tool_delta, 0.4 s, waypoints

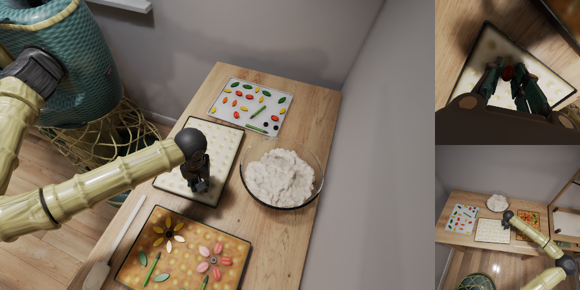R -87 759 360, 1 100 0, -100 1 3, 26. Camera 802, -3 83 56, 100 4 0

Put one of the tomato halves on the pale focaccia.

R498499486500500500501
